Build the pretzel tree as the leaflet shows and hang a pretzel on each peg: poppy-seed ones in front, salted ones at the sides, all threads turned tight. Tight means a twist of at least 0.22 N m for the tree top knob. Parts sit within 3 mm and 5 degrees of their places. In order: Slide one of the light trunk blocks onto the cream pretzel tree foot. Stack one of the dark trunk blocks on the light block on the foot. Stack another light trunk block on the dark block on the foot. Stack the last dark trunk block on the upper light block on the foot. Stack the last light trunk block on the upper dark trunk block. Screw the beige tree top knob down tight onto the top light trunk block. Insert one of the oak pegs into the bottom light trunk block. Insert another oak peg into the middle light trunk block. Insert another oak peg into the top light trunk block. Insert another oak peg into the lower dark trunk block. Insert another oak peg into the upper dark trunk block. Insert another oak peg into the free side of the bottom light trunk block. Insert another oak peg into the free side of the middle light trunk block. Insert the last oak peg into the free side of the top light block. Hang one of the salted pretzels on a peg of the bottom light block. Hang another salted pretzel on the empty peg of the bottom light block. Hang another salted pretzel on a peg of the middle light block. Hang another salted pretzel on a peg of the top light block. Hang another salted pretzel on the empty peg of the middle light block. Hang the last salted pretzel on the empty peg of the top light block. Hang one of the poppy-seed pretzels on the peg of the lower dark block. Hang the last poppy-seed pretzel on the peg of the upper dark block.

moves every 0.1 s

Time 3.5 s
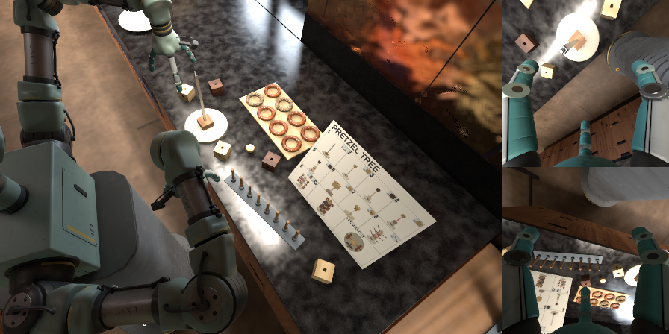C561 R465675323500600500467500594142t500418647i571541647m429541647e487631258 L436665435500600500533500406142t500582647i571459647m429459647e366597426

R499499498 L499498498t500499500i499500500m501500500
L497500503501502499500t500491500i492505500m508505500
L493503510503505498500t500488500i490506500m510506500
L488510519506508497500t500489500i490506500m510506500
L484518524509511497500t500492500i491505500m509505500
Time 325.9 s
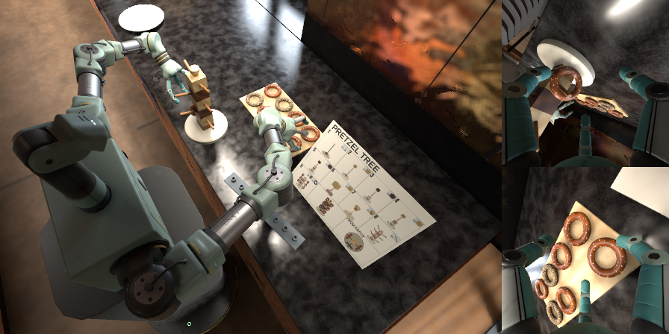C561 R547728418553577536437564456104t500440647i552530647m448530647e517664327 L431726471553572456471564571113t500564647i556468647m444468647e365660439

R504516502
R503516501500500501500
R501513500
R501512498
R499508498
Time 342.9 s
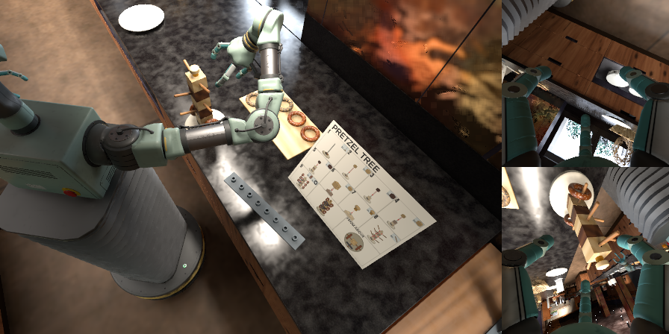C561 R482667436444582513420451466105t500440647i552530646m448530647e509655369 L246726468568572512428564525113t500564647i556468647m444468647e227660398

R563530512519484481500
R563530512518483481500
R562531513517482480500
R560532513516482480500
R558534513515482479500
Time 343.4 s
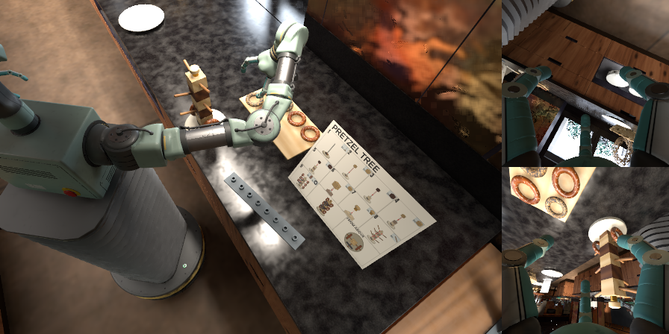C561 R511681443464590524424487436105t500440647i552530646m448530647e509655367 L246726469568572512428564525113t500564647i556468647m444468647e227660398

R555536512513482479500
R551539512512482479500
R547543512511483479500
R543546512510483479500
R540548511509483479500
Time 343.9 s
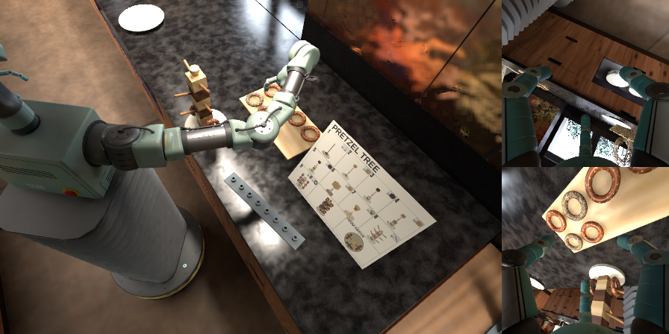C561 R534701448485593533447521418105t500440647i552530646m448530647e509659368 L246726469568572512428564525113t500564647i556468647m444468647e227660398

R538548511508483479500
R536547510507484479500
R532542510506485481500
R527537509504487483500
R521529507503490487500
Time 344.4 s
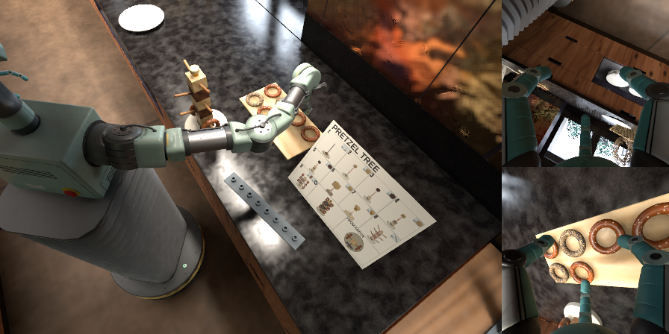C561 R550721453503592540476539411105t500440647i552530646m448530647e508666371 L246726468568572512428564525113t500564647i556468647m444468647e227660398

R516522505502493490500
R509512502501496494500
hold
hold
hold
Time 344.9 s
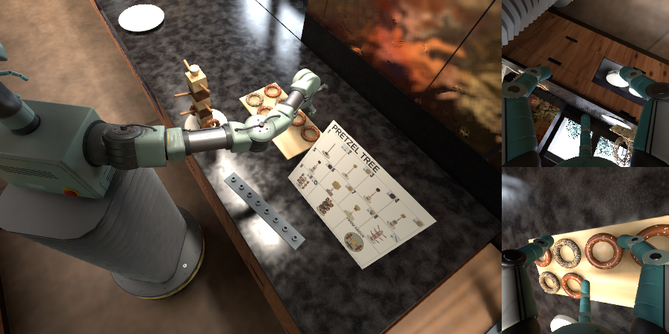C561 R553725454507591541484542411105t500440647i552530646m448530647e507669373 L246726468568572512428564525113t500564647i556468647m444468647e227660398

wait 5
R498498500
hold
hold
hold
R500503500501500500500
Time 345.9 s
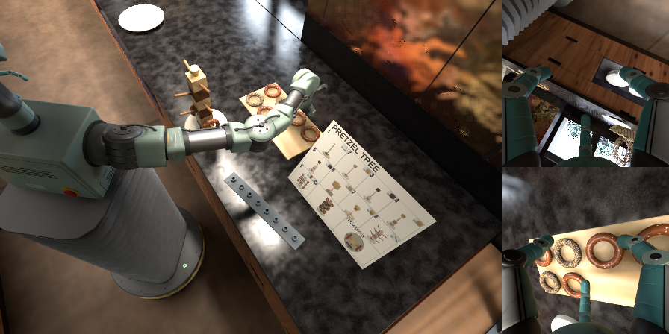C561 R553725454507591541484542411105t500440647i552530646m448530647e507669373 L246726469568572512428564525113t500564647i556468647m444468647e227660398

R501509501
R502515501
R502518502
R502519502
R501518502
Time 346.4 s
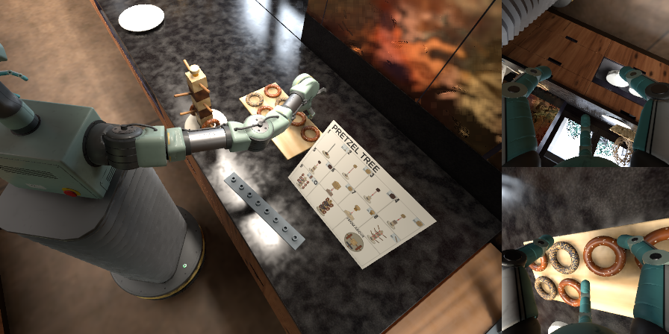C561 R554732456507591542484542411105t500440647i552530646m448530647e506672376 L246726469568572512428564525113t500564647i556468647m444468647e227660398

R500515500
R500512499
R499509499
R500507499
hold
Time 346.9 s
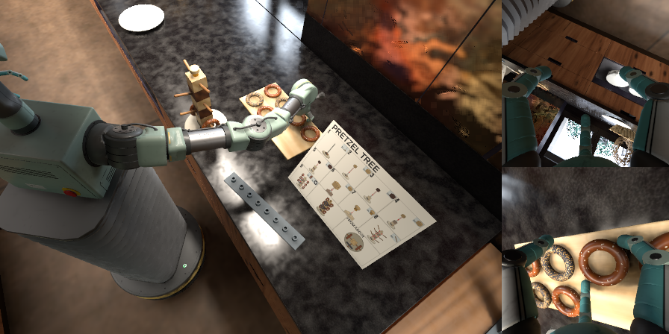C561 R554738456507591542484542411105t500440647i552530646m448530647e504675378 L246726468568572512428564525113t500564647i556468647m444468647e227660398

hold
R499499499
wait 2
Ri491495500m508495500
Ri485491500m515491500
Ri485491500m515492500
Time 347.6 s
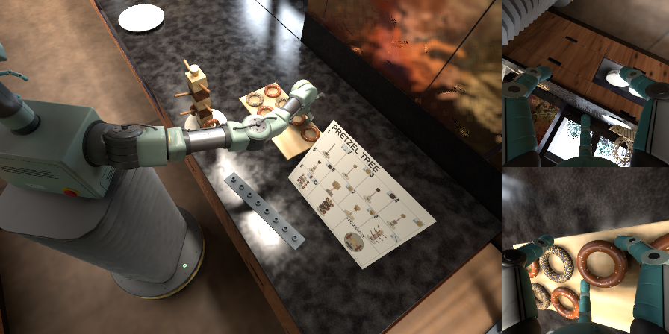C561 R554738456507591542484542411099t500440647i549527647m451527647e504676378 L246726468568572512428564525113t500564647i556468647m444468647e227660398

Ri481491499m520491499
Ri480494498m520494498
Ri480496498
Ri481497498m518497498
hold
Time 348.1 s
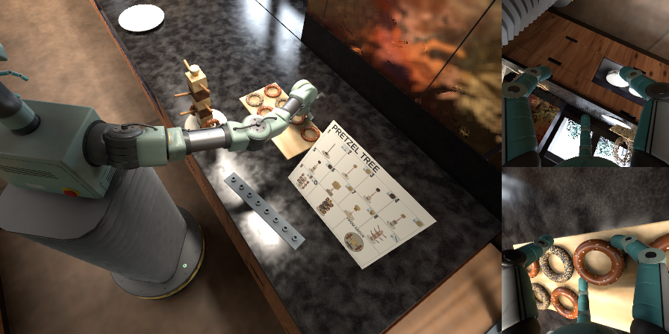C561 R554738456507591542484542411094t500439647i547522647m453522647e504676378 L246726469568572512428564525113t500564647i556468647m444468647e227660398

hold
R499494498
R499489498
R499483498500502500500
R497481497499503502500
R494479496497506505500
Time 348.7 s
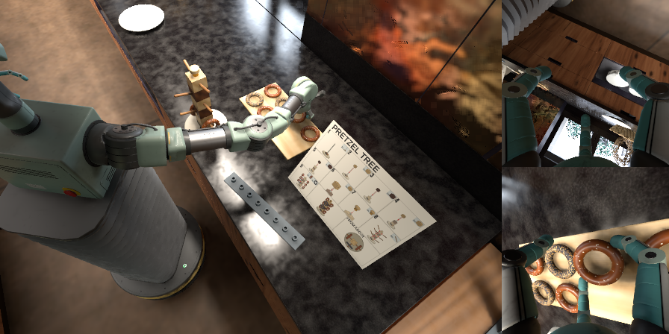C561 R554734456508591541482542411094t500439647i547522647m453522647e505673377 L246726469568572512428564525113t500564647i556468647m444468647e227660398

R490478494496508508500
R486479492494513511500
R483481490492516514500
R480484489490519517500
R478486488490521519500
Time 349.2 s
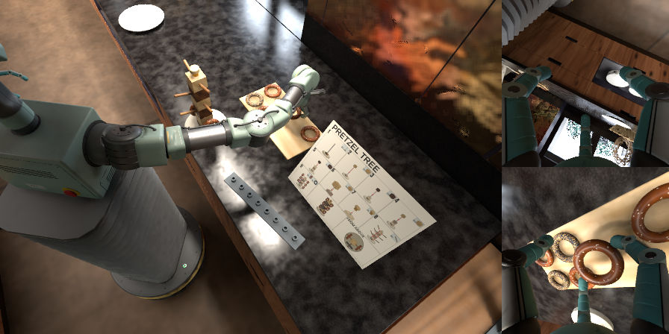C561 R547725452498595531457527414094t500439647i547522647m453522647e506668378 L246726468568572512428564525113t500564647i556468647m444468647e227660398

R477488487489522520500
R477488486489523521500
R476488486489522521500
R475488485489522521500
R473489485489522521500
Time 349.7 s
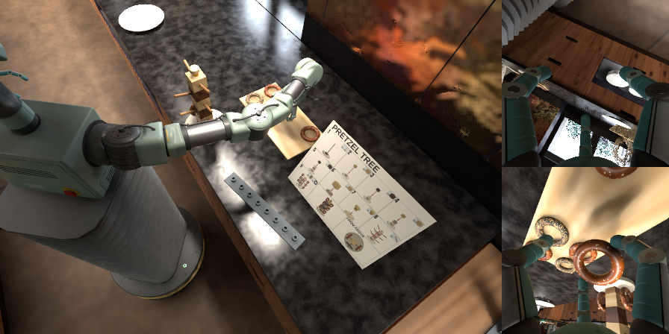C561 R536720446476595519426494433094t500439647i547522647m453522647e505665381 L246726469568572512428564525113t500564647i556468647m444468647e227660398

R472489485489523521500
R471489484489523521500
R470489483489523520500
R468489482490522520500
R466489483490522521500
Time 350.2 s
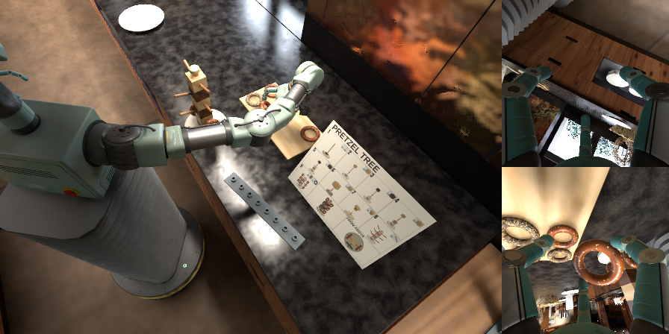C561 R522716439453587516414459468094t500439647i547522647m453522647e507665373 L246726469568572512428564525113t500564647i556468647m444468647e227660398

R466490483490523521500
R466490483490523521500
R466490482491523521500
R466489482491523521500
R465489482491523521500
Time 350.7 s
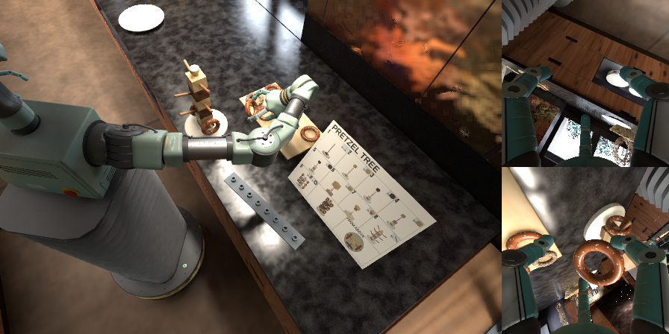C561 R506711432434571525428431506094t500439647i547522647m453522647e510665356 L246726469568572512428564525113t500564647i556468647m444468647e227660398

R465489482490523521500
R464489481490523521500
R464489480491524521500
R464490478491524520500
R463491476491524520500
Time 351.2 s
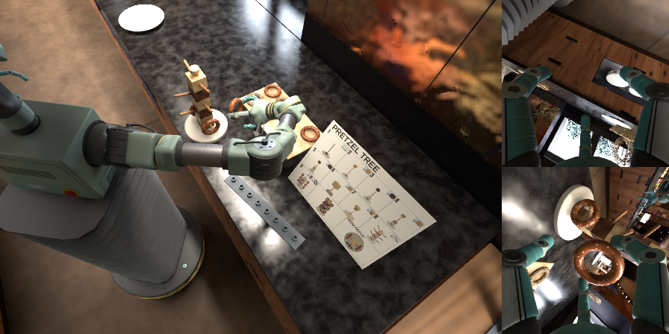C561 R489706424426553541462417540094t500439647i547522647m453522647e510649338 L246726468568572512428564525113t500564647i556468647m444468647e227660398

R463493474490524520500
R463494473491523519500
R467494474492521517500
R471495477493518515500
R477495481494514512500
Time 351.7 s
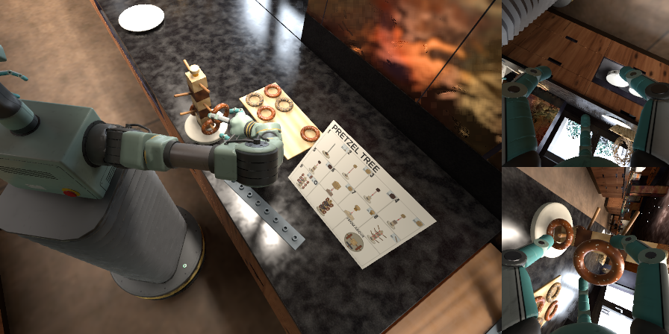C561 R474703413430540560503419558094t500439647i547522647m453522647e505634326 L246726468568572512428564525113t500564647i556468647m444468647e227660399

R482497486496510509500
R490497491498505505500
R496499496499502502500
hold
hold
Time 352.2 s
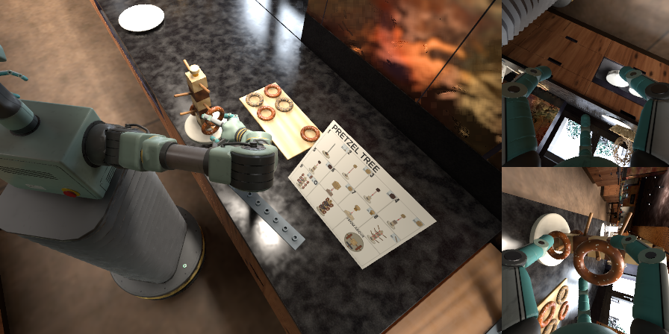C561 R469702410433537565515422561094t500439647i547522647m453522647e503631322 L246726468568572512428564525113t500564647i556468647m444468647e227660399

hold
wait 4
R501499498
hold
hold
hold
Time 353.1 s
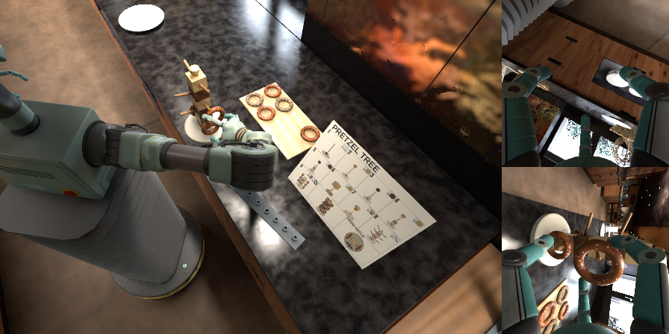C561 R469702410433537564515422561094t500439647i547522647m453522647e503631322 L246726468568572512428564525113t500564647i556468647m444468647e227660399

R498500502501502501500
R496502505502503501500
R493505509503504502500
R491506511504505502500
R490506513504505502500
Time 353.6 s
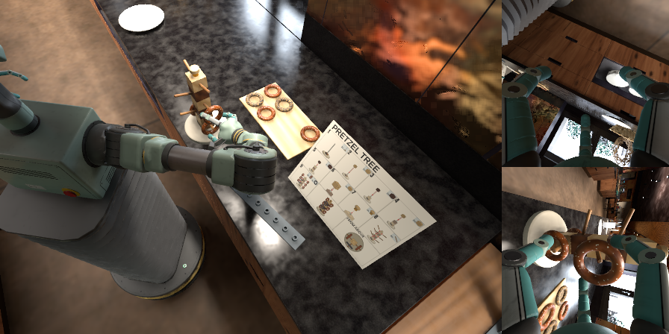C561 R466704414436533569520420556094t500439647i547522647m453522647e504635322 L246726468568572512428564525113t500564647i556468647m444468647e227660399

R490506514503504502500
R490506514
R491506513
R493506511
R495506508
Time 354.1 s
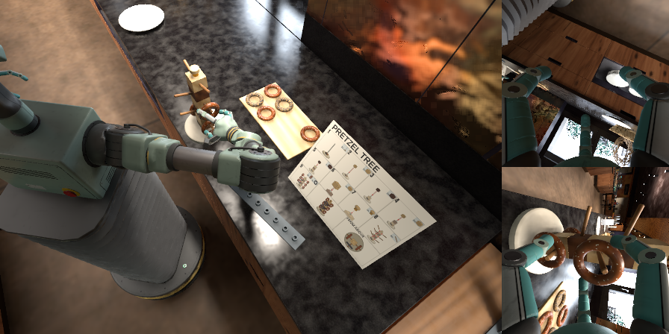C561 R462707420437530572523419555094t500439647i547522647m453522647e507642326 L246726469568572512428564525113t500564647i556468647m444468647e227660399

R497505504
R499505501
R500504499
R500503499
hold
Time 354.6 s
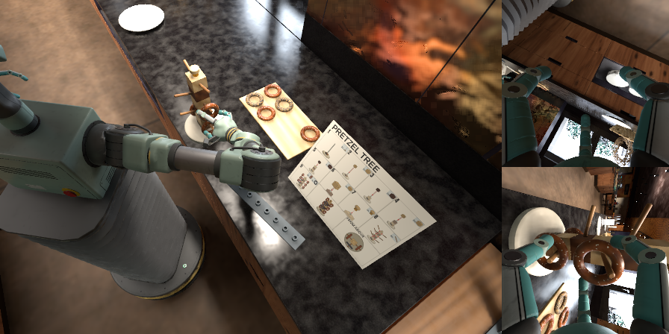C561 R462710421437530572523419554094t500439647i547522647m453522647e508644328 L246726468568572512428564525113t500564647i556468647m444468647e227660399

R500500499
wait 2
Ri491498500m509499500
Ri500499500m500499500
Rt500498500i501501500m499501500
Rt500497500i502502500m498501500
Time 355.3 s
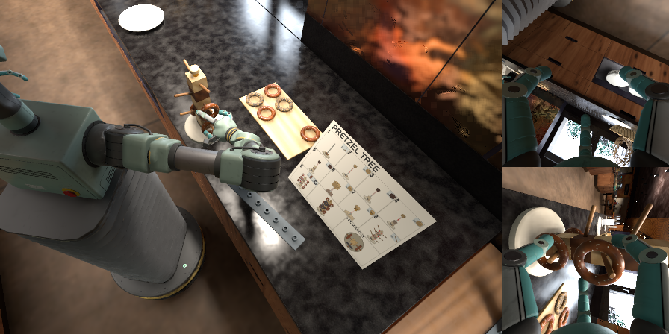C561 R462710421437531572523419555097t500438647i549523647m451523647e508644328 L246726468568572512428564525113t500564647i556468647m444468647e227660399

Rt500495500i502502500m497502500
Rt500493500i508506500m492507500
Rt500498500i507507500m493508500
Rt500501500i504506500m496506500
Rt500503500
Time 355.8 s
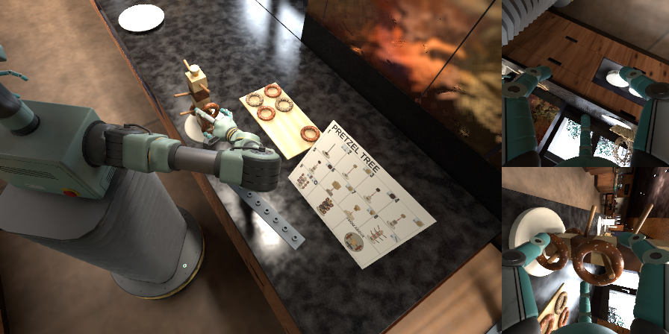C561 R462710421437531572523419555112t500435647i556531647m444531647e508644328 L246726469568572512428564525113t500564647i556468647m444468647e227660399

Rm500502500
Ri500501500
Rm500501499
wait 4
Re500506495
Re499511491
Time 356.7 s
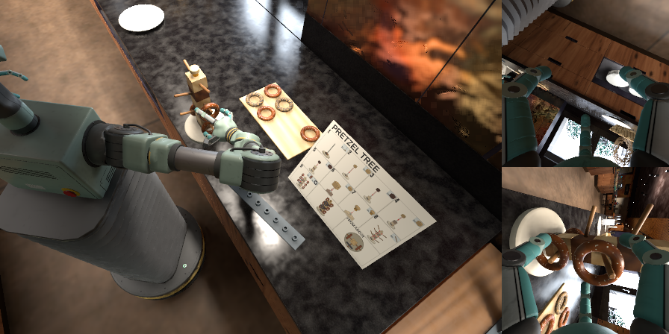C561 R461710421437531572523419555112t500436647i555532647m444532646e507645327 L246726469568572512428564525113t500564647i556468647m444468647e227660399

Re499512490
Re499511491
Re498512490
hold
Re498513492 Le501504500
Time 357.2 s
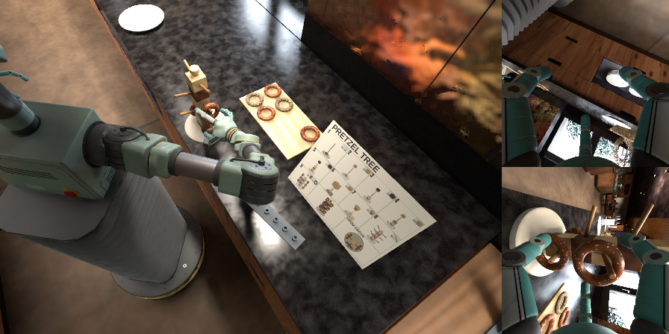C561 R461710421437531572523419555112t500436647i555532647m444532646e507650323 L246727468568572512427564525112t500564647i556468647m444468647e227661399

Re498513491
Re498514491
Re498513492 Le501498502
Re497513492 Le501497503
Re497513493
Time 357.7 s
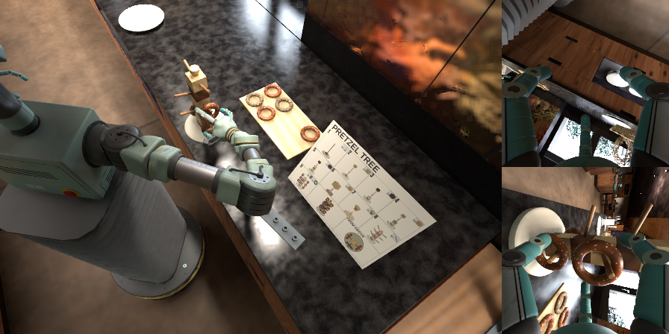C561 R461710421437530572523419554112t500436647i555532647m444532646e505656319 L246726468568572512428564525112t500564647i556468647m444468647e227660399

Re497514493
Re496516492
hold
hold
hold
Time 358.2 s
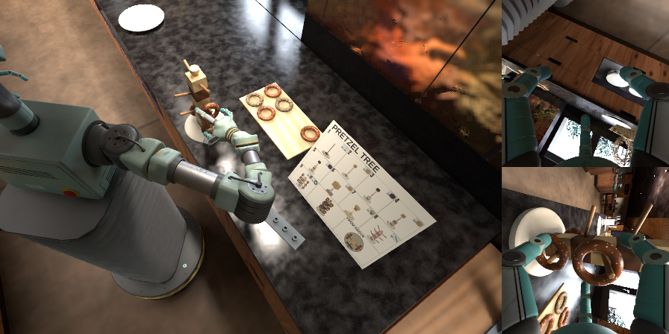C561 R461710421437530572523419555112t500436647i555532647m444532646e504661316 L246726468568572512428564525112t500564647i556468647m444468647e227660399

hold
hold
R503498495t500504500i497499500m503498500
R506497491t500507501i491496501m510495501
R510496486t500503500i498499500m503499500
R512496483t500507500i491495500m510495500
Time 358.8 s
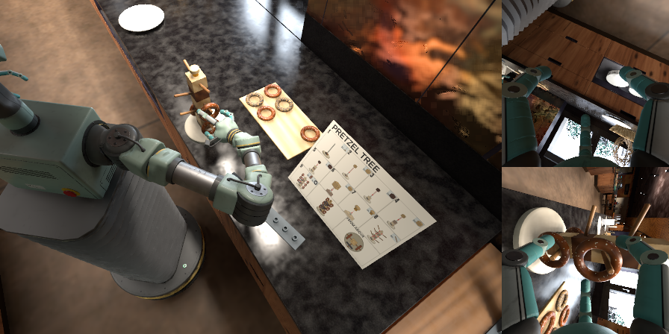C561 R463709419437531572523419555101t500441647i550529647m450529647e503661313 L246726469568572512428564525112t500564647i556468647m444468647e227660399

R515495481500500499500t500515499i481489498m520489498
R519493481500499498500t500498500i503501500m497502500
R525492485498497496500i509505500
R530491491497494493500
R536489500495491489500i505503499e507486516
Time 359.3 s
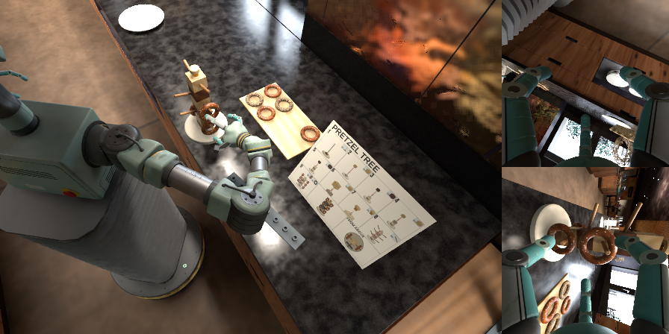C561 R473707412437535569517419557101t500441647i551529647m450529647e501656308 L245726468568572512428564525112t500564647i556468647m444468647e227660399

R541488508494488485500e512488527
R547487517492485481500e516491538
R550488522491484478500
R552491524490483477500
R553495522489483476500
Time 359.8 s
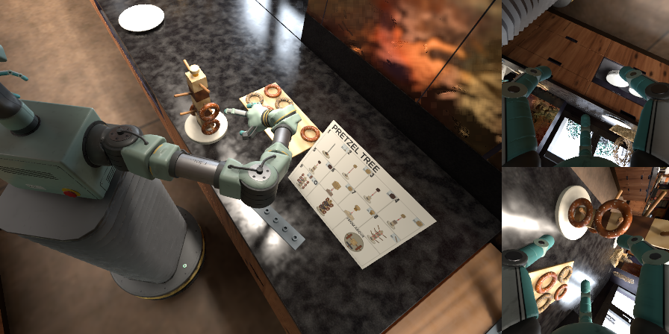C561 R494703419437561548480427566104t500440647i552530647m448530647e508653325 L246726469568572512428564525112t500564647i556468647m444468647e227660399

R555502519489483475500
R555509516490483475500
R556517512490483475500
R556523509490483475500
R556526507490483474500
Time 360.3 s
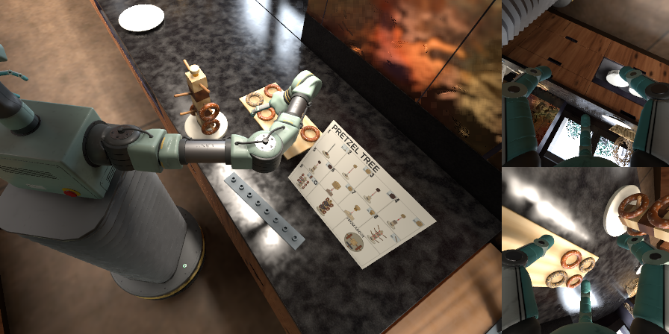C561 R520708425457587522439454564104t500440647i552530647m448530647e511657351 L246726469568572512427564525112t500564647i556468647m444468647e227660399

R556527506491482474500
R556527506491482473500e495503547
R555526505491482473500
R553523505491483472500
R550519503491483473500
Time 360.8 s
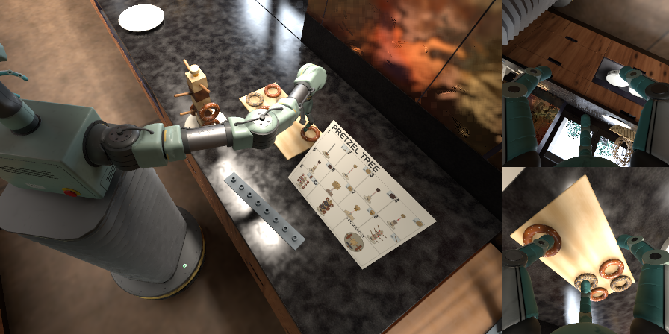C561 R546721428492600501412492548104t500440647i552530647m448530647e508659371 L246726469568572512427564525112t500564647i556468647m444468647e227660398

R546513503492483473500
R542508501492483474500
R535504500493484476500
R527501499494486479500
R520498500496489483500
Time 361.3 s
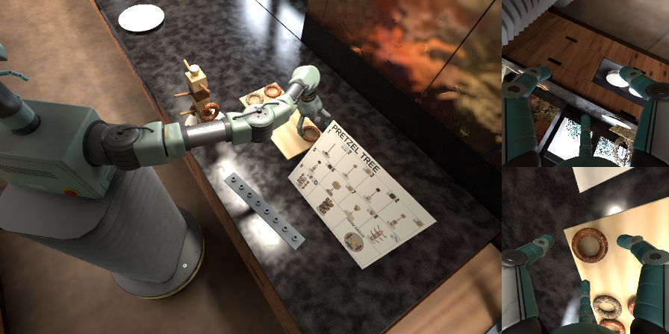C561 R565726429530595492408531524104t500440647i552530647m448530647e507661376 L246726469568572512428564525112t500564647i556468647m444468647e227660398

R515497499497492488500
R509498499499496493500
hold
hold
hold
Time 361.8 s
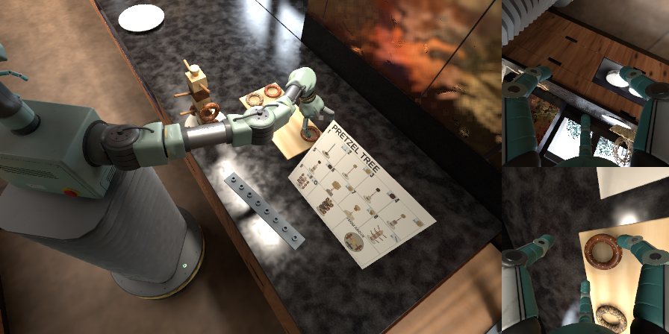C561 R570725429541591493411542517104t500440647i552530647m448530647e507662375 L246726469568572512428564525112t500564647i556468647m444468647e227660398

hold
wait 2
R501503499
R502509498
R503515498
R503518498499500499500
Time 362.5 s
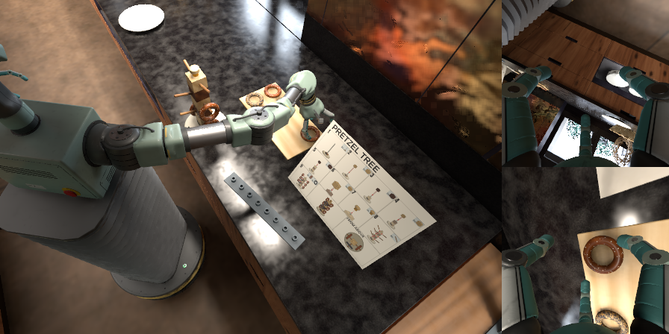C561 R571729429541591493411542517104t500440647i552530647m448530647e507663375 L246726468568572512428564525112t500564647i556468647m444468647e227660398

R503518499
R502517499
R502514498
R501512498
R500509499
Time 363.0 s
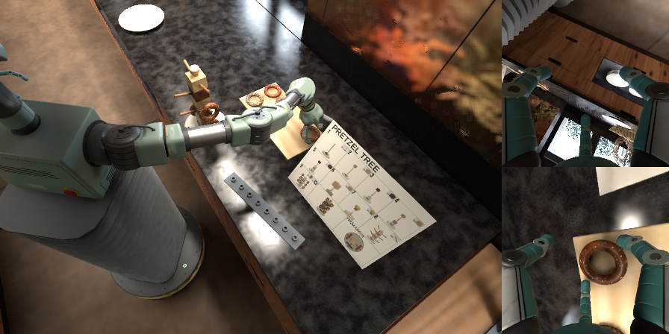C561 R572737429542590492411543516104t500440647i552530647m448530647e506667378 L246726469568572512428564525112t500564647i556468647m444468647e227660398

R499507499
hold
hold
R500499499
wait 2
Ri491495500m508495500
Ri485491500m514491500
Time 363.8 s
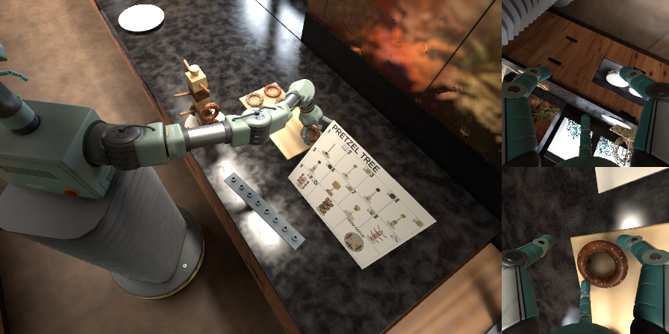C561 R572738429542590492411543516102t500440647i551529647m450529647e505668379 L246726469568572512428564525112t500564647i556468647m444468647e227660398

Ri485492500m514491500
Ri480491498m520491498
Ri480494498m520494498
Rm519496498
Ri481497498
